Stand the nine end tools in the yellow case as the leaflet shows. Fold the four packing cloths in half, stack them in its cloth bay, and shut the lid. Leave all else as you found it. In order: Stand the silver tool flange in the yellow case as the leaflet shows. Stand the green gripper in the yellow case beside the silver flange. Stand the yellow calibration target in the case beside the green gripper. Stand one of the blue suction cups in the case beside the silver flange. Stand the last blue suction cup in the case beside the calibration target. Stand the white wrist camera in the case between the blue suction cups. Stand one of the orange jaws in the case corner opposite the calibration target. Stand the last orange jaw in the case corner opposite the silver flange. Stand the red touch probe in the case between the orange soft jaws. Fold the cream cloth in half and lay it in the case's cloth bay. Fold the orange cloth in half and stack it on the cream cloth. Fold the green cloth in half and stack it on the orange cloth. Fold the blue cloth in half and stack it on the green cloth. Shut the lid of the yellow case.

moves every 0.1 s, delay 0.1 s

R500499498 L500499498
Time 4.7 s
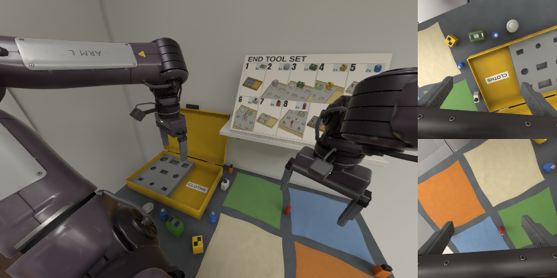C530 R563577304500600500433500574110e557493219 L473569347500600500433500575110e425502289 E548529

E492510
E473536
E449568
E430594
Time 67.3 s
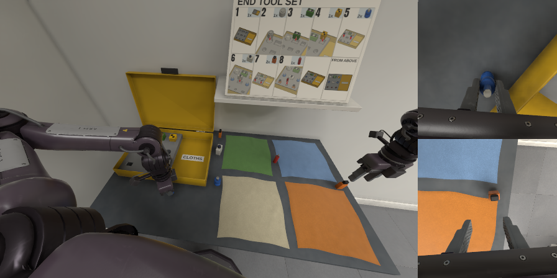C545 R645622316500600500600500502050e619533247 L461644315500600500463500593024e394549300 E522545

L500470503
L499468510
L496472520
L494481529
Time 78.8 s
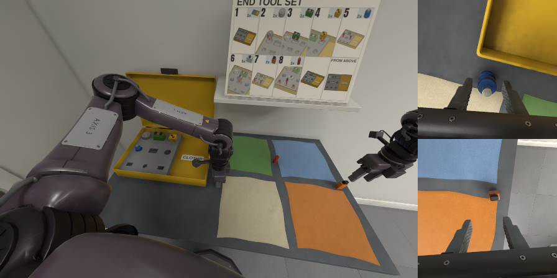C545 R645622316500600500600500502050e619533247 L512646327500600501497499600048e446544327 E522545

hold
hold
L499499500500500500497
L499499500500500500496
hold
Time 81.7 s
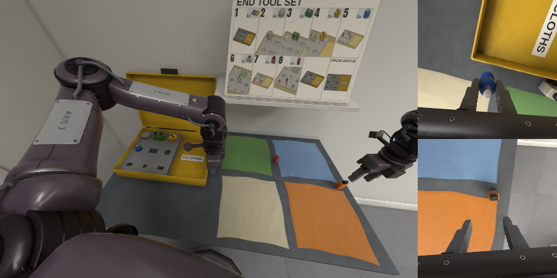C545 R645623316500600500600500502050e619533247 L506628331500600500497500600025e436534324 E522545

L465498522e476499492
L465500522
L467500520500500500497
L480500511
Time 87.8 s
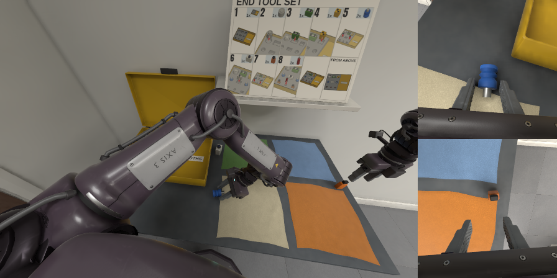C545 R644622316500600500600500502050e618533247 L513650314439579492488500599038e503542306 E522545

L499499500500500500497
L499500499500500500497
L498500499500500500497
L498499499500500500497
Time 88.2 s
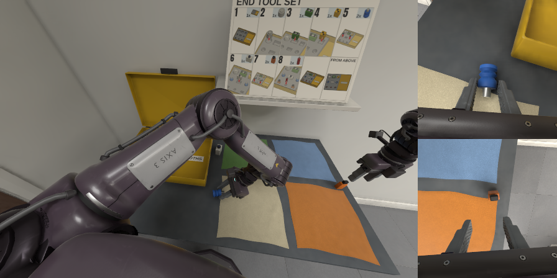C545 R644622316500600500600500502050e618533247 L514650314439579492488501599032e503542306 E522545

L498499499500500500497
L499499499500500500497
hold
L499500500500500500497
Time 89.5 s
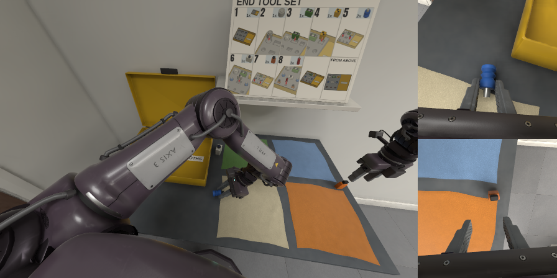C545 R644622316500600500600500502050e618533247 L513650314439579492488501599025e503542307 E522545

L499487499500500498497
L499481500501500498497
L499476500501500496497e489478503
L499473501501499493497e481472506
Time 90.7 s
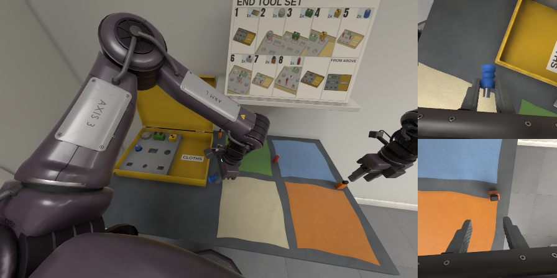C545 R645622316500600500600500502050e619533247 L509627320471595495485500599023e467517317 E522545

L482494514502499488497e450504506
L479495515502499488497e446511505
L477495516502499488497e444517502
L477495517502498489497e446519498
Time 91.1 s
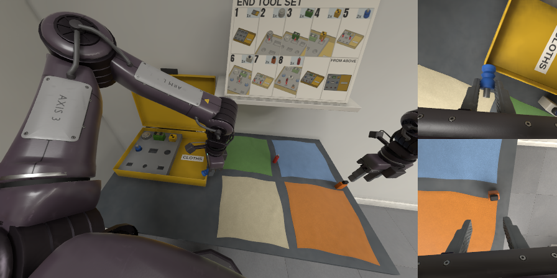C545 R645622316500600500600500502050e619533247 L502624327489599498483500599023e444518319 E522545

L476496517502498490497e450522495
L476497517502499491497e454520491
L476497516502499491497e457520487
L476497516502499491497e459524485
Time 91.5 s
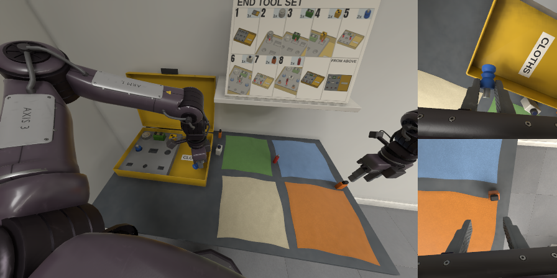C545 R645622316500600500600500502050e619533247 L492623334506600501481500598023e421527316 E522545

L476497516502499491497e462522482
L476498516502499490497e466519479
L477497516502499490497e468521478
L477497516502499490497e471524478
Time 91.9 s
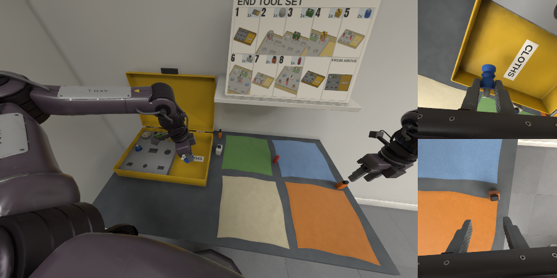C545 R645622316500600500600500502050e619533247 L482622342520598504480500598023e403536307 E522545

L477498517503498489500
L477499517503498488497
L477499516503498488497
L478501515503498488497
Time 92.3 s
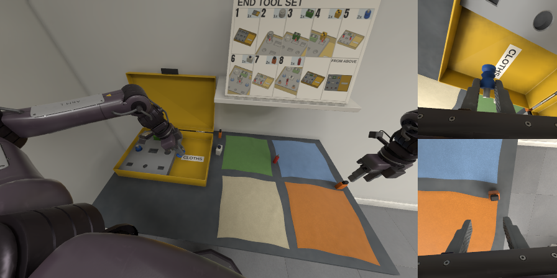C545 R645622316500600500600500502050e619533247 L472621350536593508478500597023e390547295 E522545

L479503515503499488500
L480505515503499487497
L481507514504498487497
L481508514504497488500
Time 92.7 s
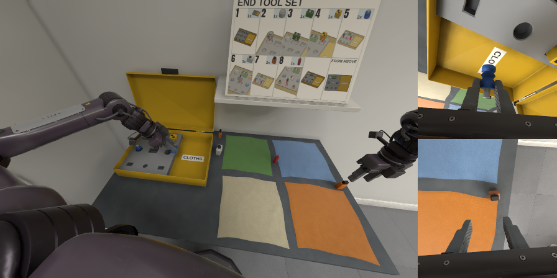C545 R645622316500600500600500502050e619533248 L462623357553584513476501597023e384554285 E522545

L481508513503498488497
L482509513503498488500
L484509512504498489500
L486508510504499490500
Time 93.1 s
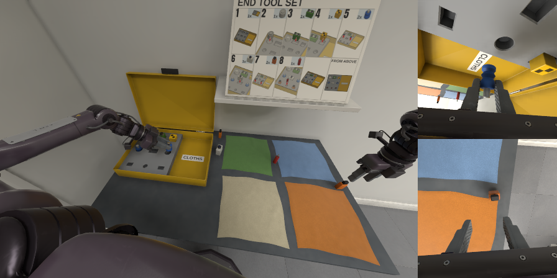C545 R645622316500600500600500502050e619533248 L454627363567572519473501596023e382558280 E522545

L489506506502499493500
L493503503501499495500
L497501501501499497500
hold
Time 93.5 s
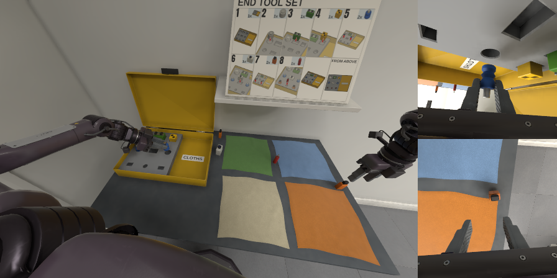C545 R645622316500600500600500502050e619533247 L449630367575562522471501596023e382558279 E522545

hold
hold
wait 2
L502498499500500500497
L503498499
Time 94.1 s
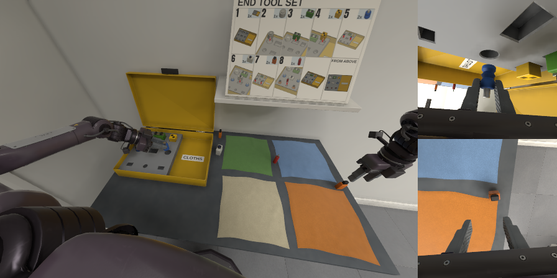C545 R645622316500600500600500502050e619533248 L449630367575562523471500596023e382558279 E522545

hold
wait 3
L500500498
L500502498
L500504499
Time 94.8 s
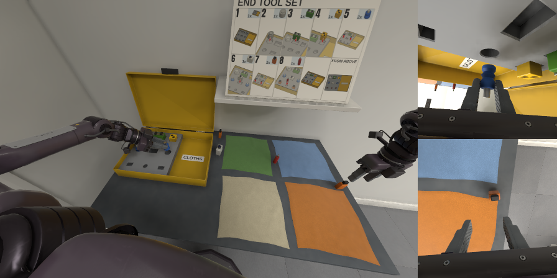C545 R645622316500600500600500502050e619533248 L450630367575562523471500596023e382558279 E522545

L500506499
L500508498
L500508498501501500500
L500508499
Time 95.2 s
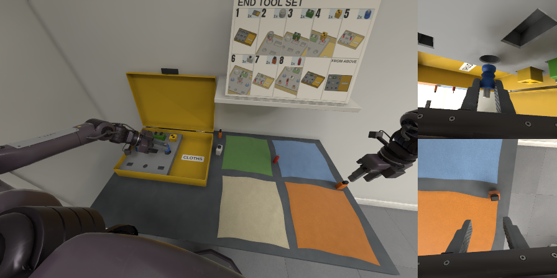C545 R645622316500600500600500502050e619533248 L449633367575562523471501596023e382558280 E522545

L500509499
L499509499
L499508499500499500500
L500507498
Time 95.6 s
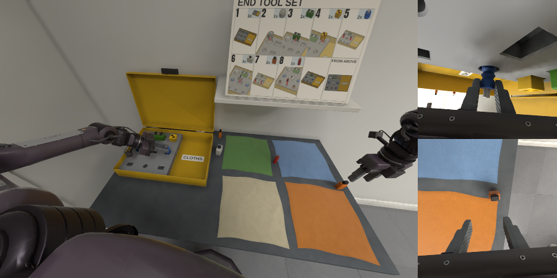C545 R645622316500600500600500502050e619533247 L449638367576561523472500596023e383557282 E522545

L501505498
L501503499
L500502500
hold
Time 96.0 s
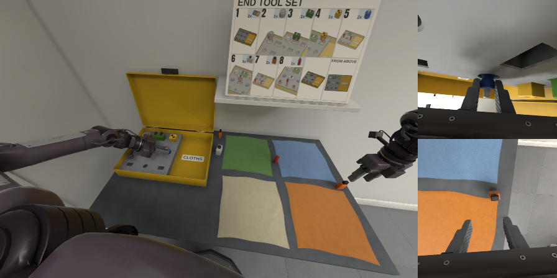C545 R645622316500600500600500502050e619533247 L449641367576561523471500596023e384557284 E522545

hold
hold
hold
L500499498500500500523
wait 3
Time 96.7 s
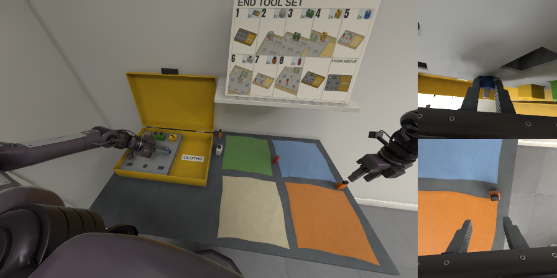C545 R645622316500600500600500502050e619533247 L449641367576561523471500596023e384557284 E522545

hold
hold
hold
hold
L499493499500500501516
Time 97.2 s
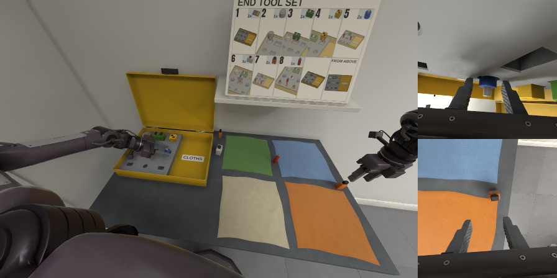C545 R645622316500600500600500502050e619533248 L449641367576561523471500596046e384557284 E522545

L498486499
L498478498500501502500
L499473497499502504500
L506474498498504507500
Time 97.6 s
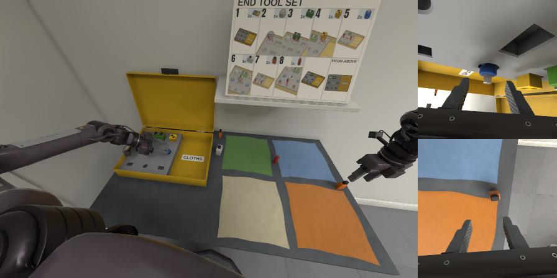C545 R645622316500600500600500502050e619533247 L448635367574563522472500596062e383557281 E522545

L516478500498507509500
L527484501498510510500
L534490502498511510500
L537495502498511509500
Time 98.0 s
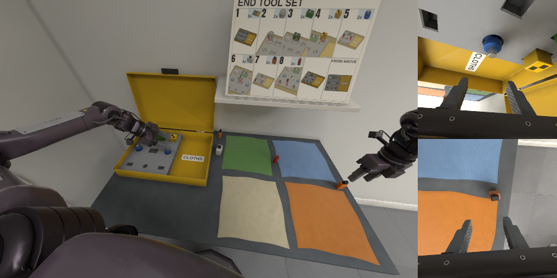C545 R645622316500600500600500502050e619533248 L455627367568572514481499598062e385555286 E522545

L537498502499511508500e525490537
L537499502500511507500
L538500503500510506500
L538500505500510506500
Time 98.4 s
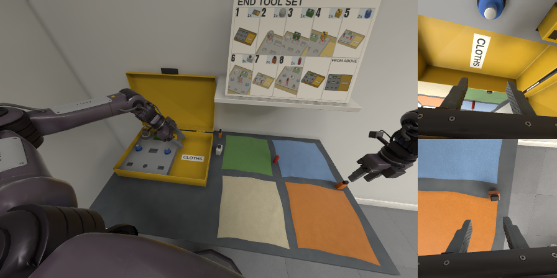C545 R645622316500600500600500502050e619533247 L473626369558581500500500600062e395550301 E522545

L537501505501510505500
L537501504501510505500
L537502504501509504500
L538502504501509504500
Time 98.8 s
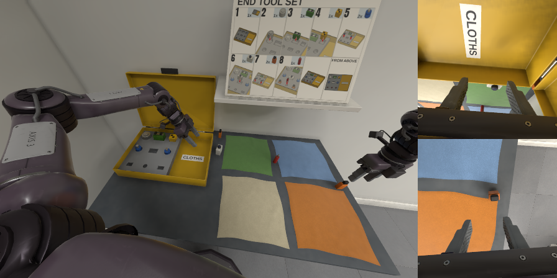C545 R645622316500600500600500502050e619533247 L489627371551586492515500599062e409546314 E522545

L537503503501508504500
L537506502501507503500
L534509502501507502500
L529510501501506502500
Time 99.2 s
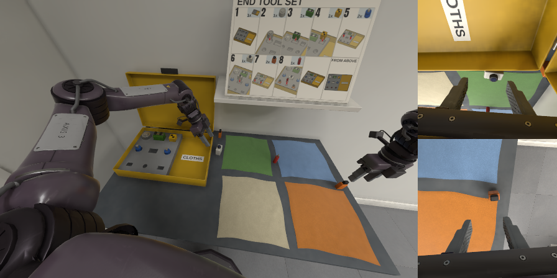C545 R645622316500600500600500502050e619533247 L506629373545588487527500596062e426545323 E522545

L523510500501504501500e529502508
L515507499
L509504499501501501500
L504502499
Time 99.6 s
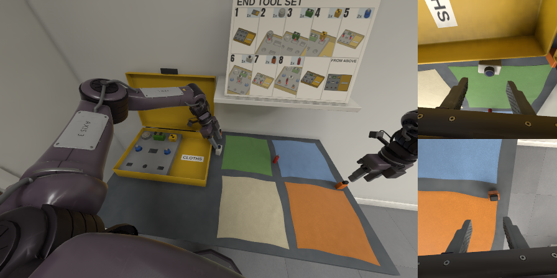C545 R645623316500600500600500502050e619533247 L515633373543589485532500595062e437546326 E522545

L500500499500500500500
hold
hold
hold
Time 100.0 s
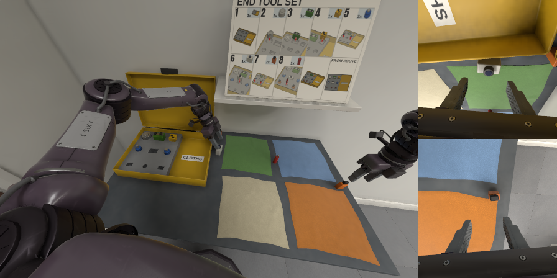C545 R645622316500600500600500502050e619533247 L516634373542589485533500595062e439546327 E522545

hold
L499500499
L498500499
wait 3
L499501499
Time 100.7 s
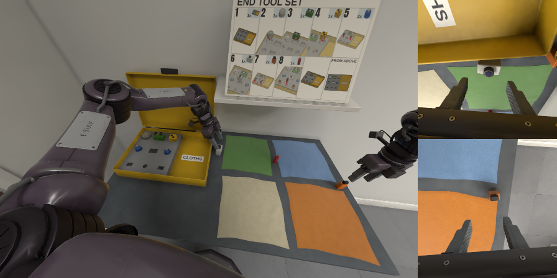C545 R645622316500600500600500502050e619533247 L516634374542589485533500595062e439546327 E522545

L499503499
L500506499
L501509499
L501511499500499500500
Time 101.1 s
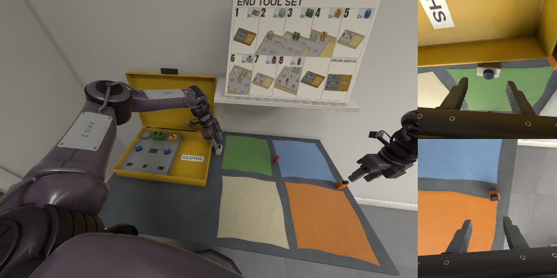C545 R645622316500600500600500502050e619533247 L516636374543589485533500595062e439547327 E522545

L501512498
L501512498500499499500
L500512499
L500511499500499500500
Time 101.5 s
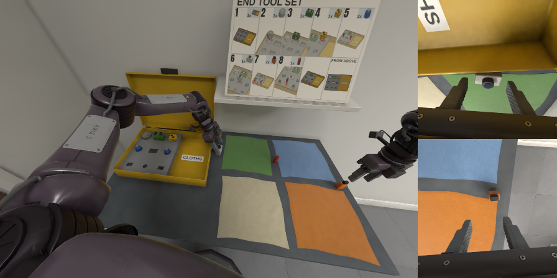C545 R645622316500600500600500502050e619533247 L517642373543589486531500595062e440550327 E522545

L500508499
L500505499
L500503499
hold
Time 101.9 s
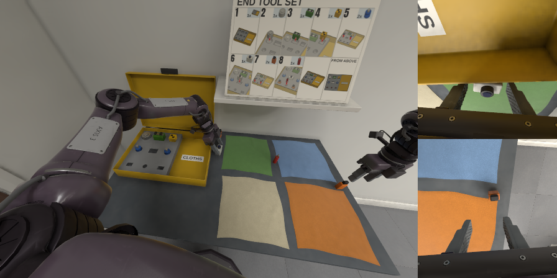C545 R645622316500600500600500502050e619533247 L517645373543589486531500595062e441553327 E522545

L499500499
hold
hold
L499499499500500500492
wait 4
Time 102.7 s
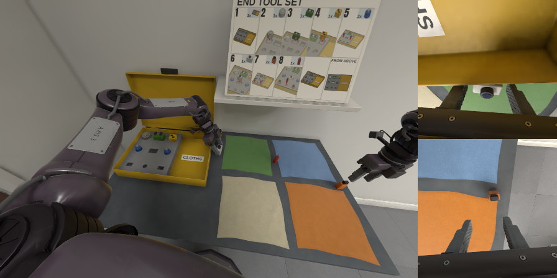C545 R645622316500600500600500502050e619533247 L517646374543589486531500595055e441553327 E522545

L499499499500500500492
hold
L499499499500500500492
hold
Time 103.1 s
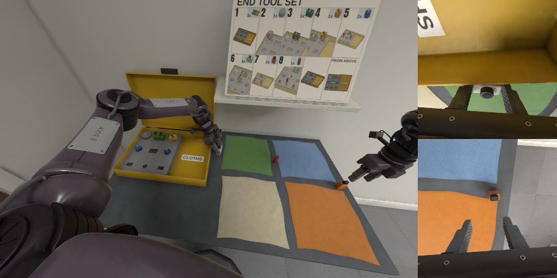C545 R645622316500600500600500502050e619533247 L517646374543589486531500595044e441553327 E522545

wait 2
L499499499501499500492
hold
L500500499500500499500
hold
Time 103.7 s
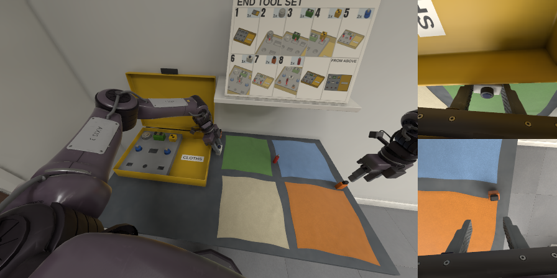C545 R645622316500600500600500502050e619533247 L517645374543589487530500595044e441553327 E522545

hold
L499494498
L499487498
L499478499500500500500
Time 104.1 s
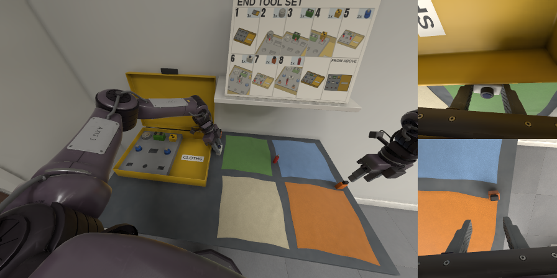C545 R645622316500600500600500502050e619533247 L517645374543589486530500595043e441553327 E522545

L498472499
L492469499500498500500
L485469499500495500500
L476475499500492500500e477488493
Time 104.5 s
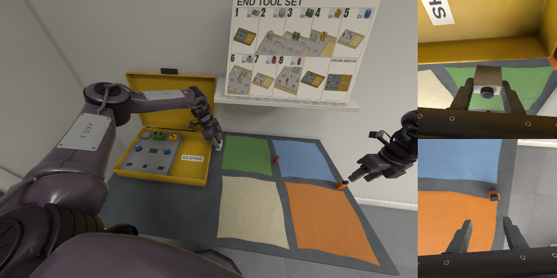C545 R645623316500600500600500502050e619533247 L515634373544589487529500596043e437548326 E522545

L468483500500488500500e470492490
L464489500499486500500
L464492500499485500500
L466496499500484500500
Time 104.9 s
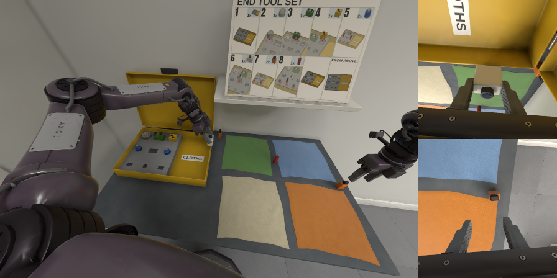C545 R645622316500600500600500502050e619533247 L503626374545589495512500599043e423544321 E522545

L468498499500484500500
L470499499500484500500
L471499499500484500500
L472499498500484500500
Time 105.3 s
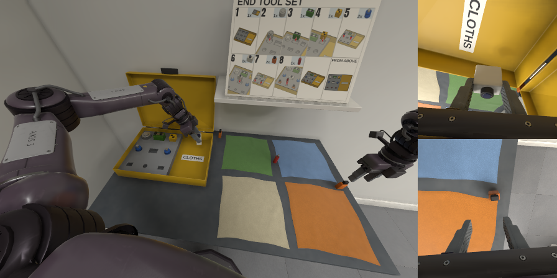C545 R645622316500600500600500502050e619533247 L489625374545589506488500599043e409546314 E522545

L473499498500484500500
L474498499500484500500
L475498499500484500500
L475499498500484500500
